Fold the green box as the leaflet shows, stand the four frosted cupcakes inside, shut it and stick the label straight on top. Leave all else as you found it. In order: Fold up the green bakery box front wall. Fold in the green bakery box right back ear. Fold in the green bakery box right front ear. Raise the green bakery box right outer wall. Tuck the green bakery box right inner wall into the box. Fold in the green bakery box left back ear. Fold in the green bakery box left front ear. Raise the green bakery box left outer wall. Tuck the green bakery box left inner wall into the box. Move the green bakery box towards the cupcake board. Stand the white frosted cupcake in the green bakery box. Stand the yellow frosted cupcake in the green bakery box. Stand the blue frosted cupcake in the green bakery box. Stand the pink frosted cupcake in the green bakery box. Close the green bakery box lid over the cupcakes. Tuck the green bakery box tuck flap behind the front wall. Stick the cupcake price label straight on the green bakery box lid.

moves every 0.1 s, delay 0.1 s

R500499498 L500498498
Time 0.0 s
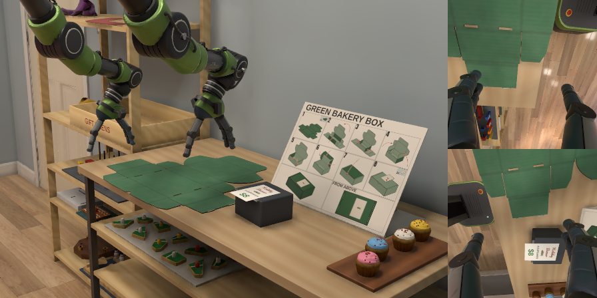C515 R497598628500600500578500562126t500425646i512574647m488574647e472516565 L415618704500600500422500438126t500575645i512426647m488426647e395527642

R508499498502493498500 L512494495501507499500
R520499499505482495500 L530488491502519497500
R532499499508471492500 L547482486503530495500
R538498498508466491500 L557476483504536494500
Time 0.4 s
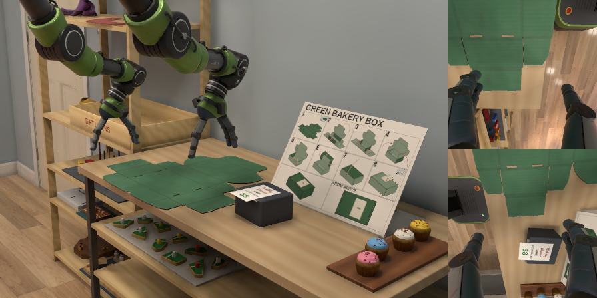C515 R501598628503600503571496571126t500425646i512574647m488574647e473516565 L420616702502600501415502447126t500575645i512426647m488426647e396528640

R540495496508463491500 L560472480504538494500
R539491495506463491500 L560468478505538494500
R539487493505462491500 L559465475505538494500
R538483491504462491500 L558462473505537494500
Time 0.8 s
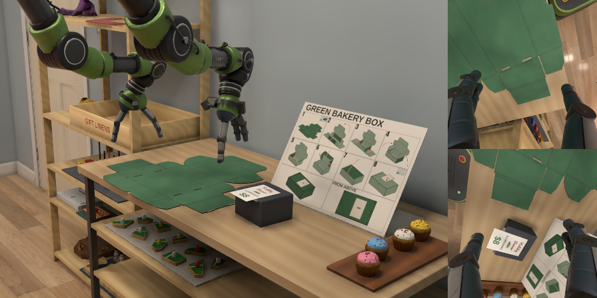C515 R515596628509599515536483592126t500425646i512574647m488574647e473518563 L440607696510599503401510487126t500575645i512426647m488426647e400532630

R537480488504462491500 L557461473505537494500
R536476485503462492500 L557461472506538494500
R535474483503462492500 L556462473506538493500
R535472482502462492500 L554464474507537493500
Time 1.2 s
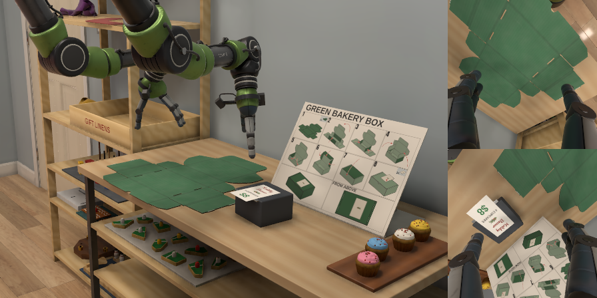C515 R527590625509597523492478597126t500425646i512574647m488574647e473523557 L459594688518598503406516530126t500575645i512426647m488426647e402535622

R534471482503462492500 L553466476507537492500
R534471482503462492500 L552469478507537492500
R533472482504462491500 L552471480507537491500
R533473482505462491500 L552473481507537491500
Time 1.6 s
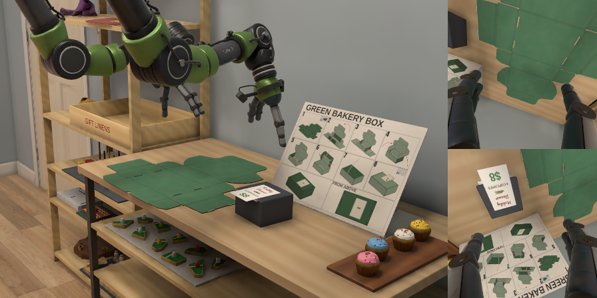C515 R538581619506595530450477584126t500425646i512574647m488574647e473528549 L477584680527596501429519567126t500575645i512426647m488426647e405536617

R533474483506462491500 L552473482507537491500
R533475483506462491500 L552473482507537491500
R534475483506463490500 L552472481506537491500
R534475483506463490500 L553471481506537491500
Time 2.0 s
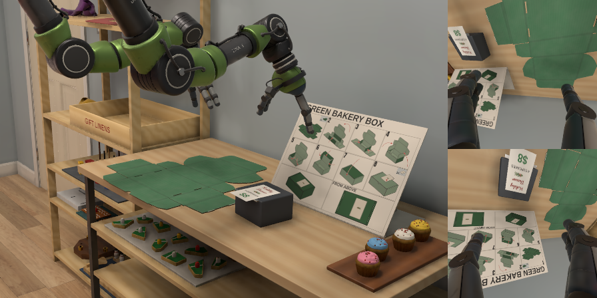C515 R549572614500593538418479553126t500425646i512574647m488574647e475531542 L494575674535594495465518592126t500575645i512426647m488426647e408535615

R535475484506463491500 L554469480506538491500
R535475484506462492500 L554468479505538492500
R528479487505470493500 L543472483504530493500
R517487491503481495500 L526482489503518496500
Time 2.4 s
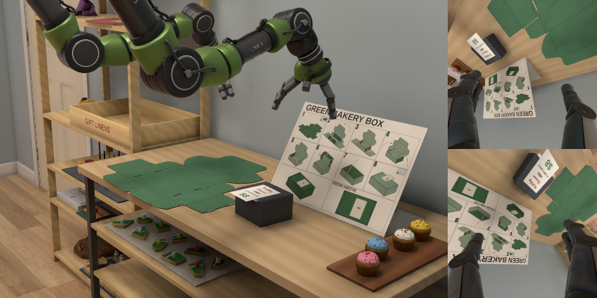C515 R561564609492590542402485513126t500425646i512574647m488574647e480531537 L512565667539591484508514599126t500575645i512426647m488426647e415531616

hold
hold
hold
hold
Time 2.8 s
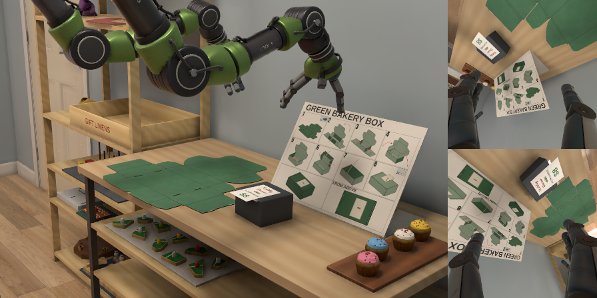C515 R564562608490590542401488501126t500425646i512574647m488574647e483530535 L517562665539590482519512598126t500575645i512426647m488426647e418529617

hold
hold
hold
R498499499 L499499499
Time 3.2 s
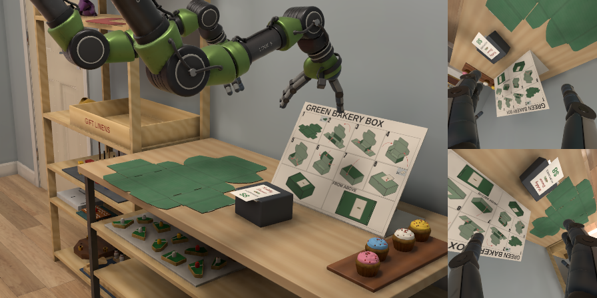C515 R564562608490590542401488501126t500425646i512574647m488574647e483530535 L517562665539590482519512598126t500575645i512426647m488426647e418529617

hold
hold
L498499499
hold
hold
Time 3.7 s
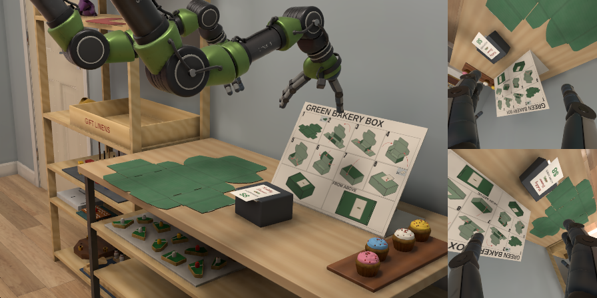C515 R563562608490590542401488501126t500425646i512574647m488574647e483530535 L517562665539590482519512598126t500575645i512426647m488426647e418529617

B500501500
B498506500
B495516501
B491527501
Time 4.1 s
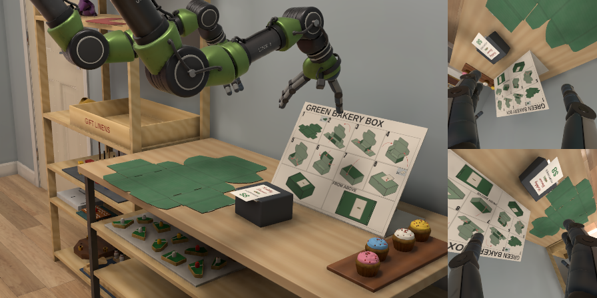C515 R563563608489590542401488501126t500425646i512574647m488574647e482530536 L516562665539590482518512598126t500575645i512426647m488426647e417529617

B487536501
L493499504499500499500 B484545501
B482552502
L498499500 B481557502
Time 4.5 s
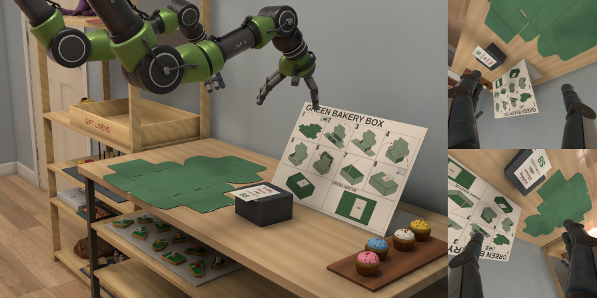C515 R546562619490590542401488501126t500425646i512574647m488574647e468530544 L500562676539590482518512598126t500575645i512426647m488426647e403530626

B480561502
B479563502
B479562502
B480560502
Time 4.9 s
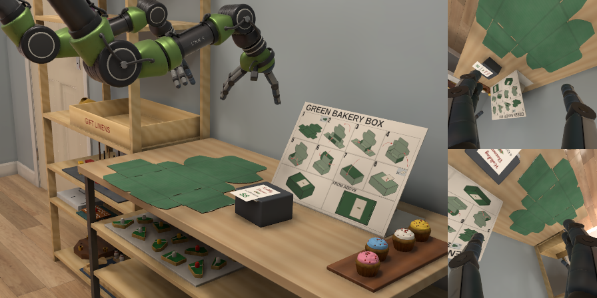C515 R522562635489590542401488500126t500425646i512574647m488574647e445530560 L475562692539590482518512598126t500575645i512426647m488426647e380529641

B481557502
B483551502
B485544501
B488535501
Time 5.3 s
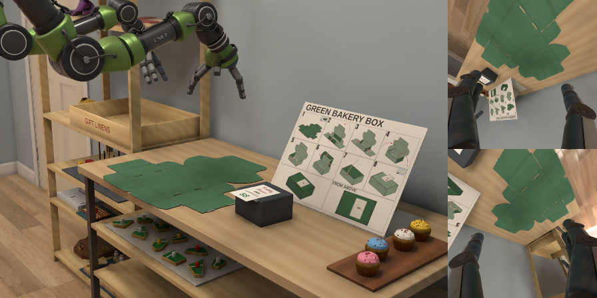C515 R500562650489590542401488500126t500425646i512574647m488574647e423530574 L453562706540590482517512598126t500575645i512426647m488426647e357529655

B491526501
B495515501
hold
hold
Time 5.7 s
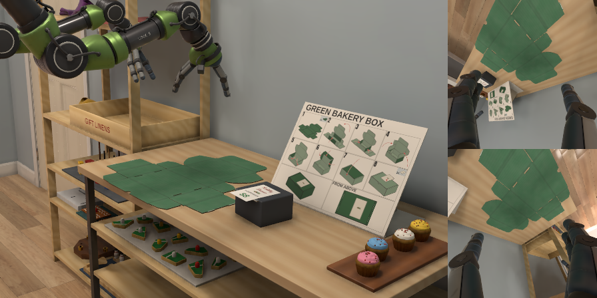C515 R491562656489590542401488500126t500425646i512574647m488574647e413530581 L444562712540590482517512598126t500575645i512426647m488426647e346529662

B500500500
R499501499 L499501499
R496503500e501504501 L496504501e501504501
R496508501e501510501 L496509501e502510501
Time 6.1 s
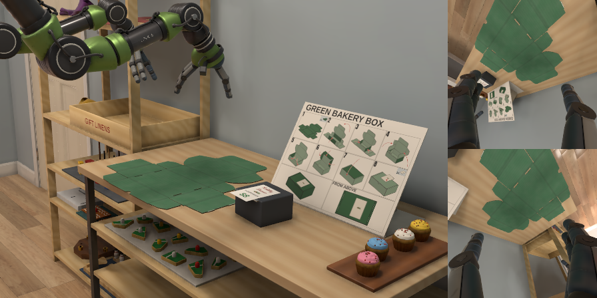C515 R493563655489590542401488500126t500425646i512574647m488574647e413530581 L445563711539590482517512598126t500575645i512426647m488426647e346529662

R497516500e502517502 L497516500e502517501
R499522500e502522502 L499522499e502522501
R501528499e502525501 L501528499e501525501
R501533499e501527501 L501533499e501527501
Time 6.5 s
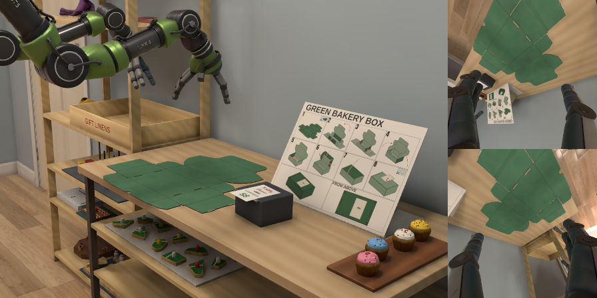C515 R491568655489590542401488500126t500425646i512574647m488574647e412535581 L444568712540590482517512598126t500575645i512426647m488426647e346534662

R500533499e501528501 L499533499e501527501
R498530499e501527501 L498530500e501527501
R498527500e501527501 L498527500e501526501
R498527500e501526501 L498527500e502526501
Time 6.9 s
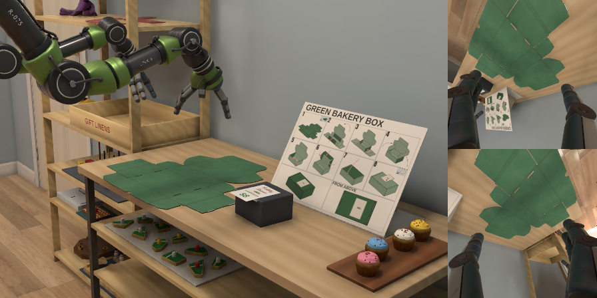C515 R492579655489590542401488500126t500425646i512574647m488574647e412544581 L444579711539590482517512598126t500575645i512426647m488426647e346544662

R499526500e501526501 L499526499e502526501
R499527499e501526501 L499527499e501526501
R499525499e502526501 L499526499e502526501
R499526499e501526501 L499527500e501526501
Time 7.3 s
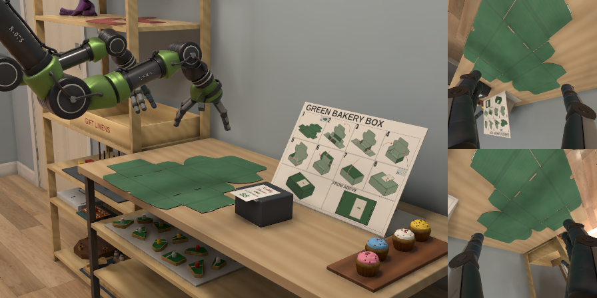C515 R492587655489590542401488500126t500425646i512574647m488574647e412553581 L444587711540590482517512598126t500575645i512426647m488426647e346552662

R499525499e502526501 L499526500e502526501
R499527500e502526501 L499526500e502526501
R499526500e502526502 L499525500e502526501
R499526500e502526501 L499526499e502526501
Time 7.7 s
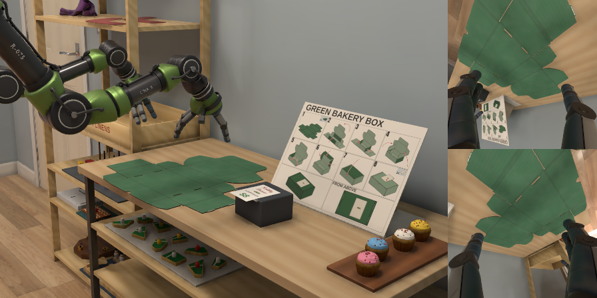C515 R492597655489590542401488500126t500425646i512574647m488574647e412562581 L444597712540590482517512598126t500575645i512426647m488426647e346561662

R499526499e501526501 L499526499e501526501
R499526499e501526501 L499526499e501526501
R499526499e501526501 L499526499e501526501
R499526500e501526501 L499526500e501526501
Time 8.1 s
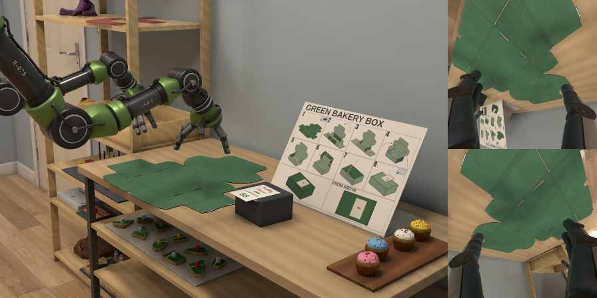C515 R492606655489590542401488500126t500425646i512574647m488574647e412571581 L444606711540590482517512598126t500575645i512426647m488426647e346570662

R499525500e502526501 L499526500e502526501
R499526500e501526501 L499526500e501526501
R499526499e501526501 L499526500e501526501
R499524499e501526501 L499524499e501526501
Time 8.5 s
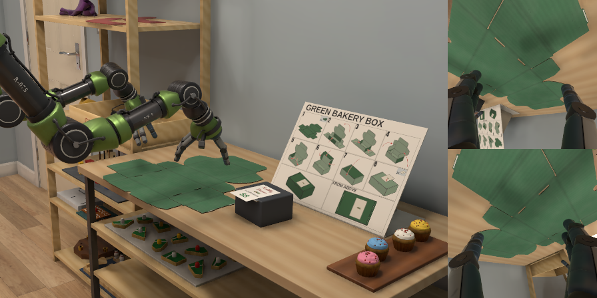C515 R492615655489590542401488500126t500425646i512574647m488574647e412580581 L444615712540590482517512598126t500575645i512426647m488426647e346579662

R499521499e502526502 L499521499e502526502
R499515500e502521502 L499515499e502521502
R499509500 L499509500
hold
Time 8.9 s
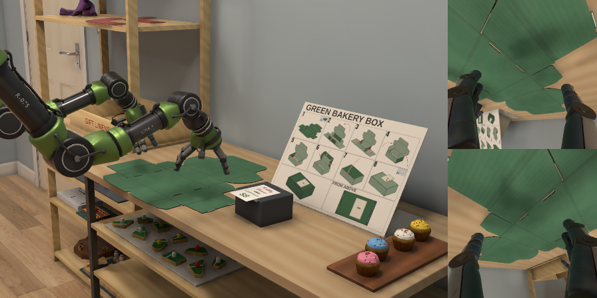C515 R492622655489590542401488500126t500425646i512574647m488574647e412589581 L444622711540590482517512598126t500575645i512426647m488426647e346588662

hold
hold
R500512498 L500512498
R502524498 L501524497
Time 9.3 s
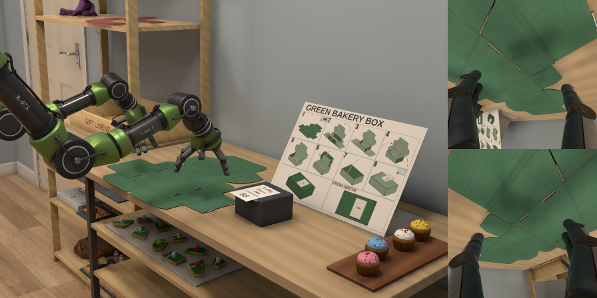C515 R492622655489590542401488500126t500425646i512574647m488574647e413590581 L444622712540590482517512598126t500575645i512426647m488426647e346589662

R503534498 L502534497
R503536498 L502536498
R501531499 L501531498
R499523499 L500523499
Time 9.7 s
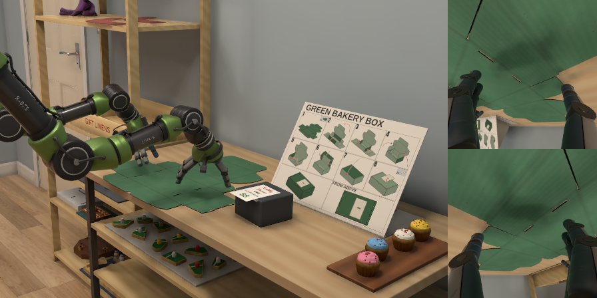C515 R493633655489590542401488499126t500425646i512574647m488574647e412590580 L445633711539590482517512598126t500575645i512426647m488426647e346590661

R499513499 L499513499
R499507499500500500500
R499503499 L498503499
hold
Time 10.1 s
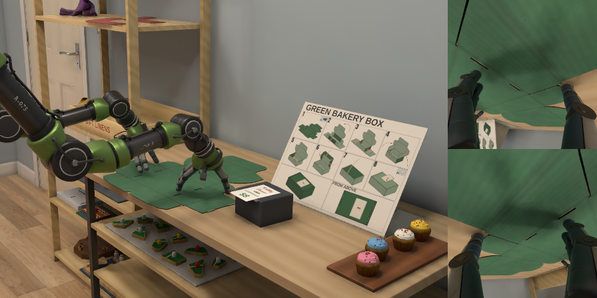C515 R493637655489590542401489499126t500425646i512574647m488574647e412591580 L445637711540590482517512598126t500575645i512426647m488426647e345590661

hold
R495501499 L498501496
R491500499 L497500492
R485499498 L492499490
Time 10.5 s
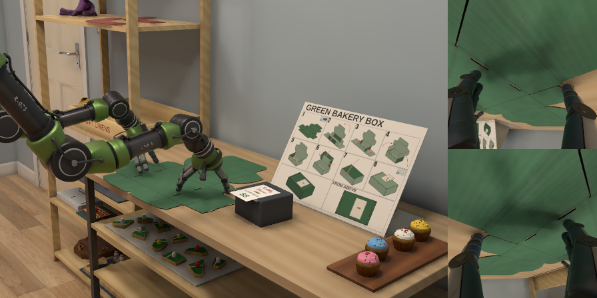C515 R493637655490590542401489499126t500424645i512574647m488574647e411591580 L445637710540590483517511598126t500576645i512426647m488426647e345590660

R479499496 L485499490t500498501
R469499494t500502501 L472499491
R460499492t500502501 L462499492t500497501
R453499491t500503501 L455499491
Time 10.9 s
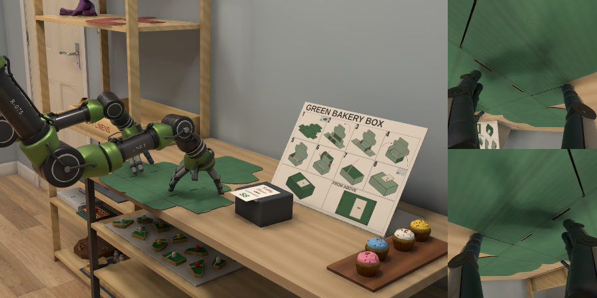C515 R486637653489590542401489500126t500423645i512574647m488574647e407594578 L440637708540590482517512598126t500576645i512426647m488426647e341593658

R451500491 L452500491
R450500491500501501500 L451500491
R451500491t500503501 L452500491499501500500
R456500492 L457500492
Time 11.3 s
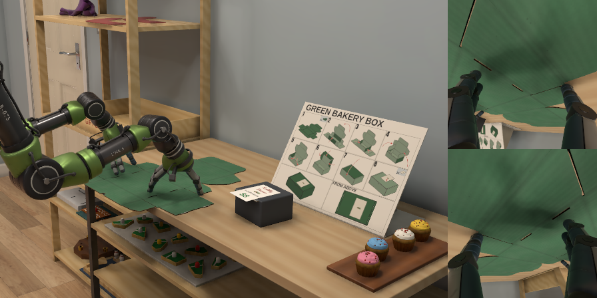C515 R470637651490590542401489500126t500424645i512574647m488574647e396600572 L424637705540590482517512598126t500575645i512426647m488426647e329599653

R464500493 L465500493
R476500495t500502501 L477500495
hold
Lt500499501
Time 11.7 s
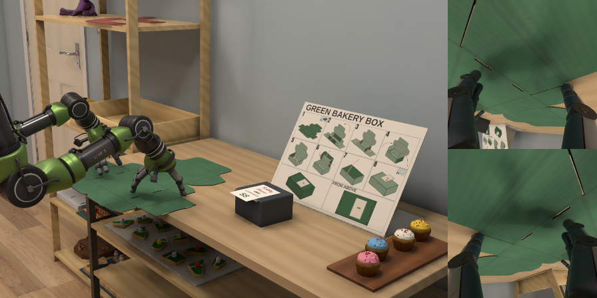C515 R459637649490590542401488501126t500425645i512574647m488574647e387603566 L414637703540590482518512598126t500575645i512426647m488426647e319603648

hold
hold
R501498499t500510501i500492500m500492500 L500498499
R503494497t500513500i500488500m500488500 L500494499t500499500
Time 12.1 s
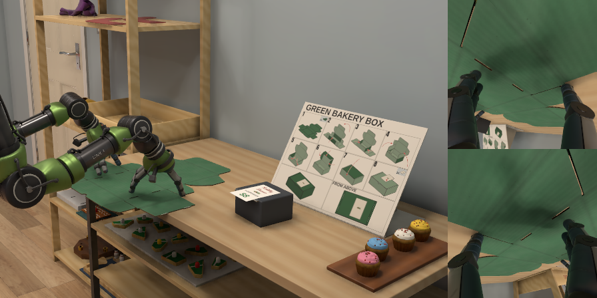C515 R459637649490590542401488501126t500425645i512574647m488574647e387603566 L413637703540590482518512598126t500575646i512426647m488426647e319603648

R503484498i500489500m500489500 L501484499
R499477496502501499500t500508500 L503477499501501501500
R480480485508508495500t500506502i500495501m500495501 L513480495505508505500t500501500
R458489470515516491500t500517502i500487501m500487501 L525489490508516509500
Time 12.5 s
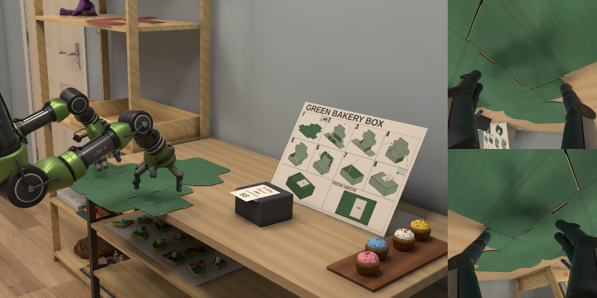C515 R459632648490590543401489501106t500438646i512561647m488561647e387603566 L414632703539590482518512598126t500574646i512426647m488426647e320603649

R442497461521523487500t500501500i500500499m500500499 L535496486511523513500
R436500458524526486500t500509500i500494501m500494501 L539499484513526514500
R438502461524526486500t500493498i500504499m500504499 L539500484513526514500
R441504464524525486500 L538502484513525514500
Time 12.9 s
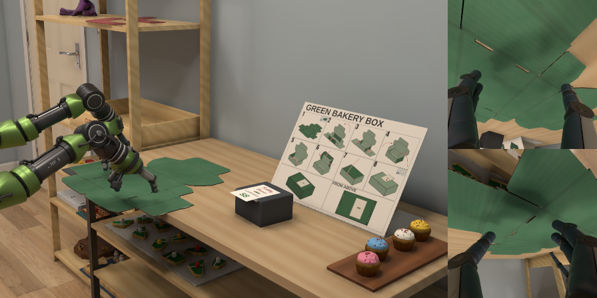C515 R442631637515578561403499525092t500447647i512556648m488556648e367606545 L424631699522597486541504591126t500575646i512426647m488426647e330599651

R445507468523525485500 L538502484513525514500
R448510471522525485500 L537502484512524513500
R453515475523526484500 L530507487510519510500
R458523480525526484500 L518516492506512506500
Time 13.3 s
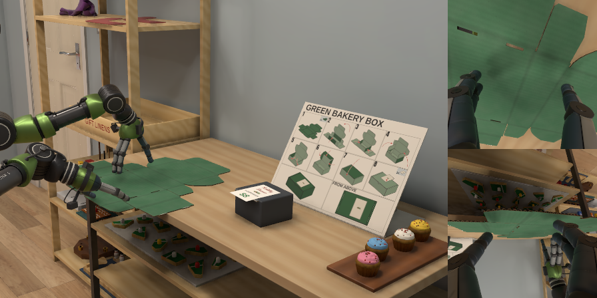C515 R425634627545558568415504553100t500441645i512558647m488558647e359599518 L436632694504600496564500577126t500575646i512426647m488426647e343594652

R466535488528525484500 L507523497
R476547497530523484500 L501525499
R491542506525518488500 L499520500
R507526515516510492500
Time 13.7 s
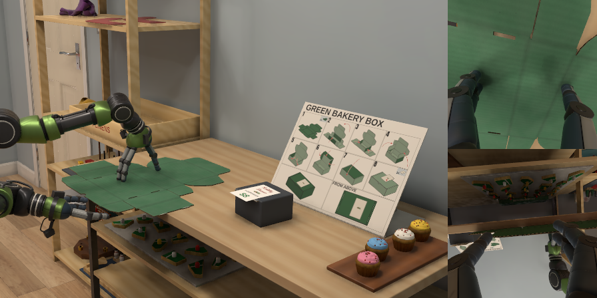C515 R416645623572527564434498575100t500441645i512558647m488558647e374600518 L440638693500600500570500572126t500575646i512425646m488425646e347592651

R515509517
R516498515
R511491510499501501500 Lt500500499i500502501m500502501
R505484505
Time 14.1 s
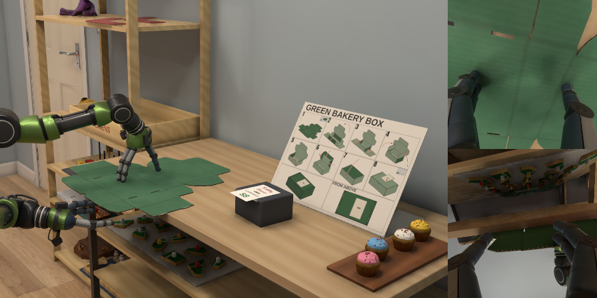C515 R420648628577517562438493579100t500441645i512558647m488558647e372603529 L440638693500600500570500572126t500575646i512425646m488425646e347592652

R502479503498501502500 L497509500i500503501m500503501
R502476502497501502500
R504473504497502502500
R506472506497502502500 Li500504502m500504502
